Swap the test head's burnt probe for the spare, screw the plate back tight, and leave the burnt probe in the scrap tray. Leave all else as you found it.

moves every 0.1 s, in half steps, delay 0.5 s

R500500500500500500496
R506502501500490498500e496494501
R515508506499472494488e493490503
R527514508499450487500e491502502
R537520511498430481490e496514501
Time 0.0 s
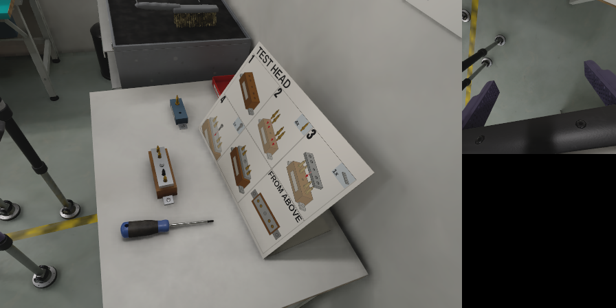C550 R416612301501600501577500436110e334591302

R544522512497418479500e500514500
R546522513493414478492e500512500
R546522515487412476500
R546522515485412476491e509544498
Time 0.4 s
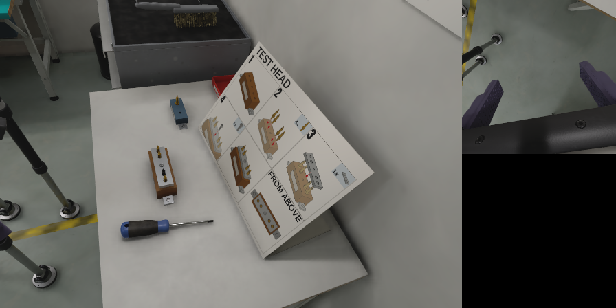C550 R419613302505600501587496452098e333590303

R546524515481414475500e513552499
R546524513479416475492e512552501
R548522513475416474500e508550502
R548522513471416473491
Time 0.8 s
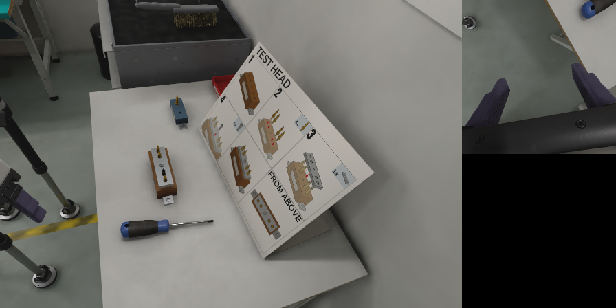C550 R428618304520598504597480510081e333594302

R546522515470418472500
R546522515468420472491
R546524513464420471500e510546509
R548526513460422470500e506542510
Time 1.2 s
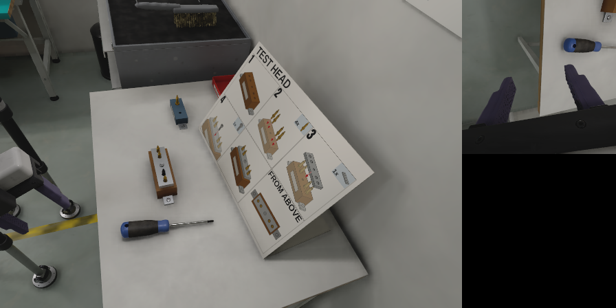C550 R438623307534594507569470566064e336604302

R548538513465438475500
R546556513475460484500
R539558509487480493500
R527546506495492497497
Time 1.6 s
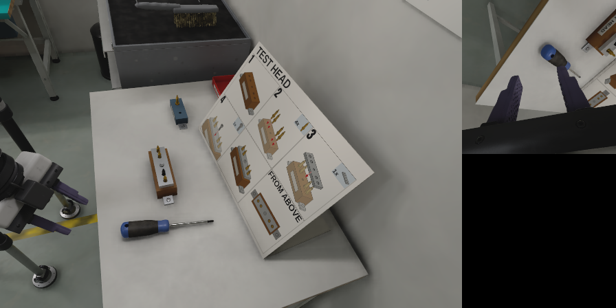C550 R448627310548587510514481597046e338615304

R514526501499500498497
R506512501500502500497
hold
hold
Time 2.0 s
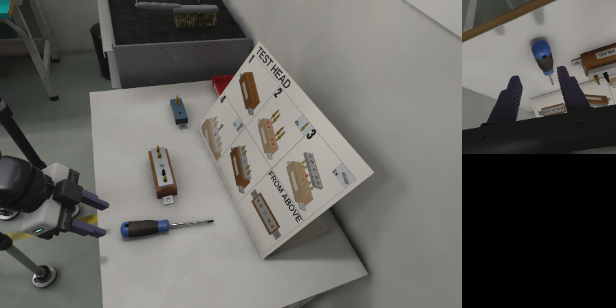C550 R457637313556582511481499598046e341624306

hold
hold
R507510506
R516524512500498500500
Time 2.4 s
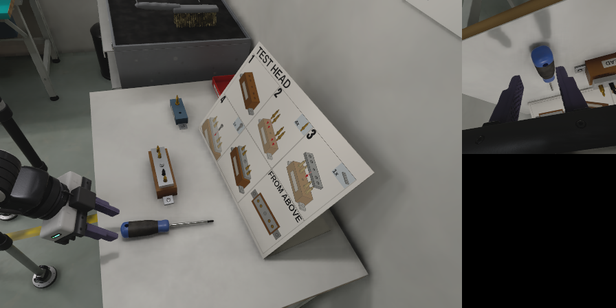C550 R459641313556582511481500598043e342626306

R523536516
R528542513e516512502
R529542509
R525538506
R519528505
R512518503
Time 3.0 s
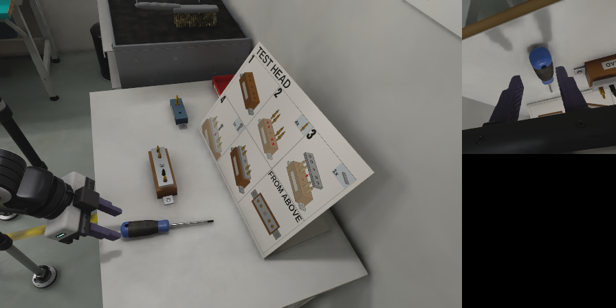C550 R461644315556582511480500598043e344628307

R506508501
hold
hold
R500500500500500500460
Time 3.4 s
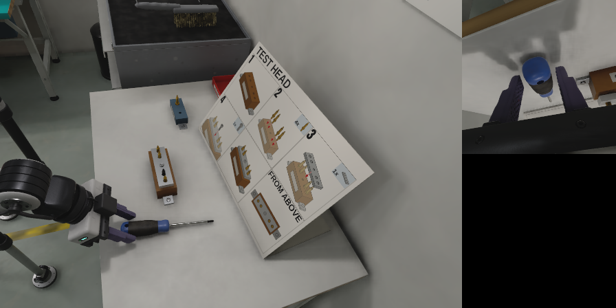C550 R467652316556582512480500598043e348631307

R500500500500500500460
R500500500500500500460
hold
R500500500500500500467
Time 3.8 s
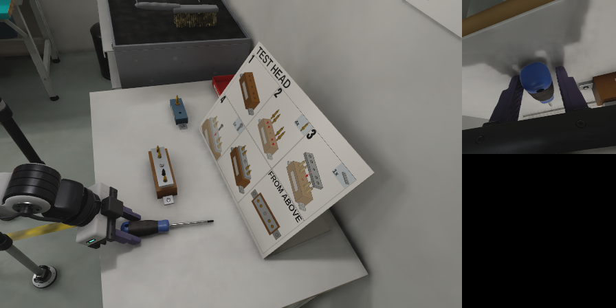C550 R468653317556582511480500598043e349631307

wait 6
R502484499496492507500
R505462497492482517500
R510432494486468532500
R512410493484456543500
R516398493476444550500e623348473
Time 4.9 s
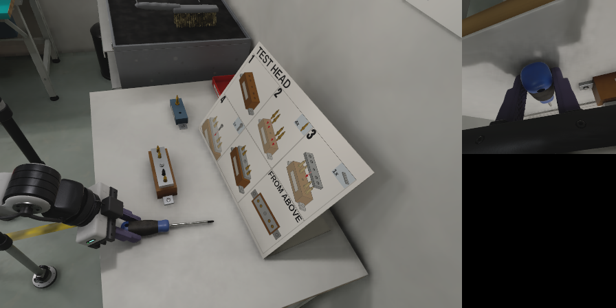C550 R468653317556582511480500598032e349631307

R516400492467438552500e630346496
R519406490457434552500e627358518
R519414488450434548500e604344537
R520426486443434540500e577338549
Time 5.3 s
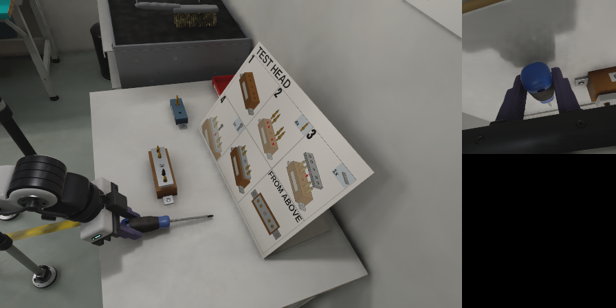C550 R469644315540591513464502593032e363613300

R519438482441434533500e556372552
R523452483439436525500e537416542
R523474483442440519500e520450527
R517492488454454512500e510468517
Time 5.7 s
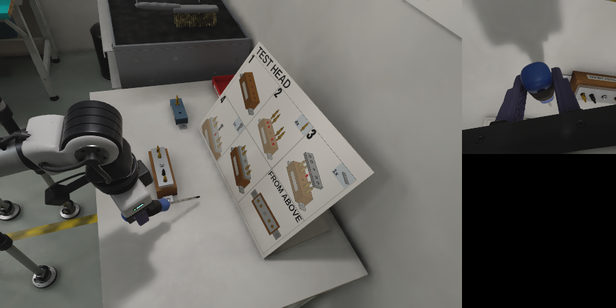C550 R472624313500600498426501567032e388582302

R512504494468470507500
R506514501483484504500
R503518503
hold
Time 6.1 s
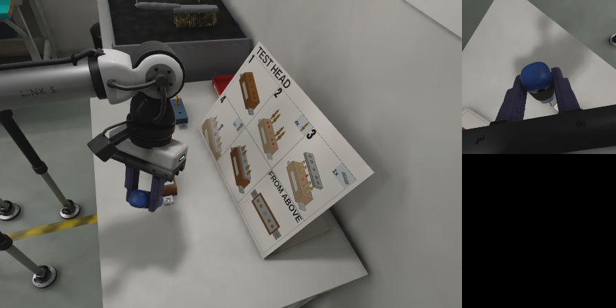C550 R477613310489588454403502526032e397562311

hold
R500510508515500497508
R501512515530500497500
R499514520542500497500
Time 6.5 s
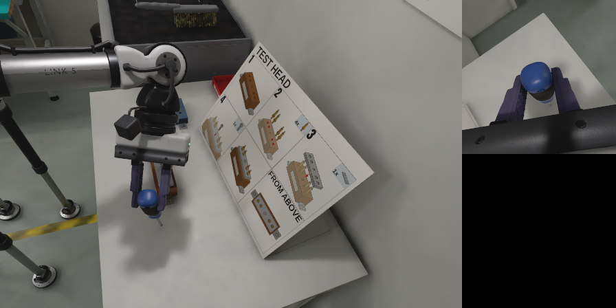C550 R479614309496576436400500506032e398560312

R500516525547500501500
R500516525549500501500e486532482
R501516523548500499500
R501514523548500499500
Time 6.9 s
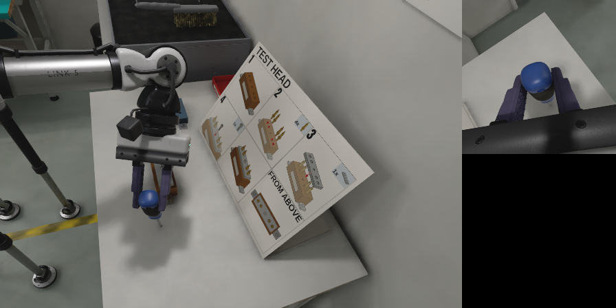C550 R479615309497579439400501506032e397561311

R501514523546502498500
R501512521541502499500
R500512516535500498500
R500510510523500499500
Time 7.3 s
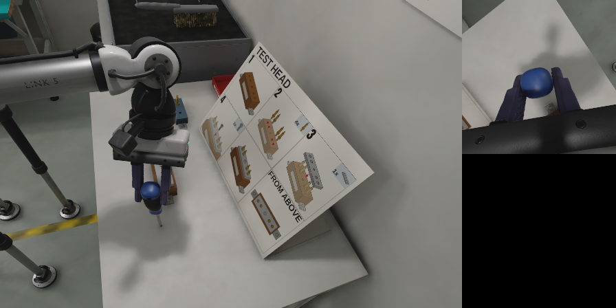C550 R479615314498594465400500505032e394567308

hold
hold
hold
R500508500502500500490
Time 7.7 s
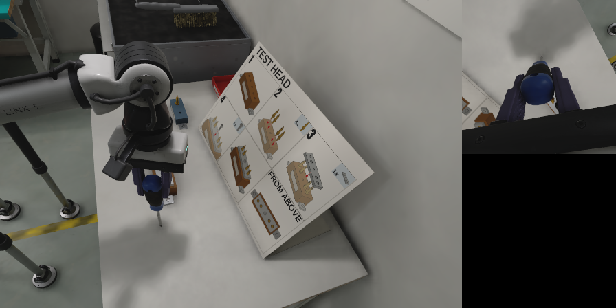C550 R479616318500600493400500506032e392574305

Re496500499
hold
hold
hold
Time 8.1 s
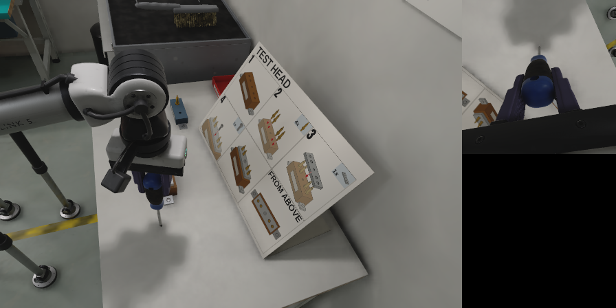C550 R479616319500600499400500506032e392575305

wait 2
R500498500
R500486500
R498468500
R498458500
R500462500e503476507
R500472500
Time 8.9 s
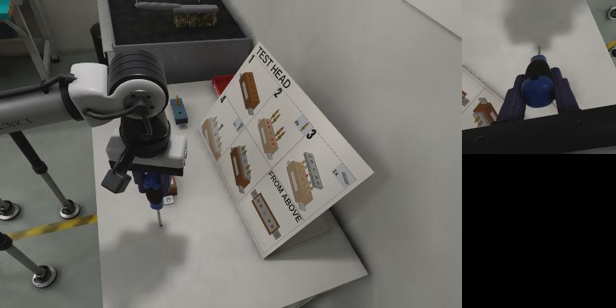C550 R479616319500600499400500505031e392575305

hold
R500494500
hold
hold
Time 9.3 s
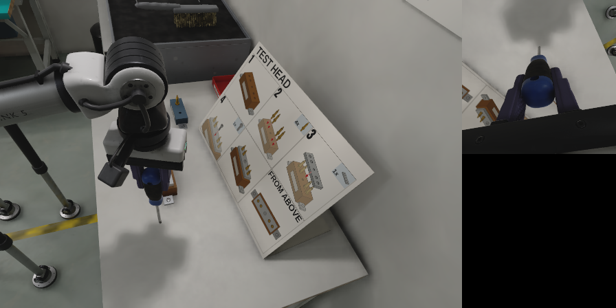C550 R479610319500600500400500506031e392572306

R499486504500520500500
R498470508500542500500
R499450514500570500500e503464513
R497440520500592500500e500450518
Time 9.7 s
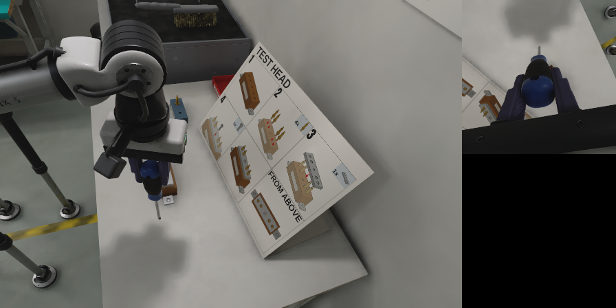C550 R479607319500600500400500506031e393570306

R497442528500606498500e499446520
R496458534500612498500e496452518
R497478540502616500500e496462516
R495492546502616500500e494460517
